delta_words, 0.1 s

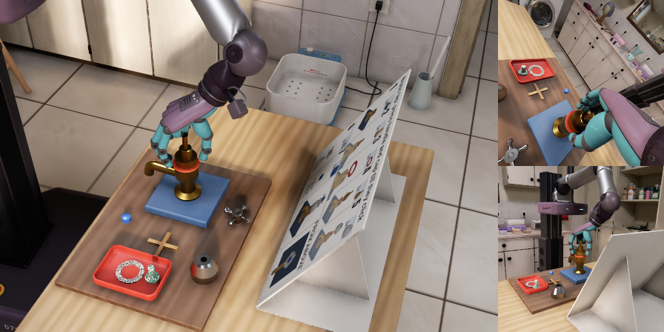R -102 821 911, 1 100 0, -99 1 -16, 49, tips 15 14 124, 24 79 125, 6 79 125, -10 40 66, -21 39 60. Camera 946, 1 68 73, 100 -2 0

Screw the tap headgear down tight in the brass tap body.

R left 1 up 1 ccw 34 open 1t500500500i500500500m500500500r500500500l501500499
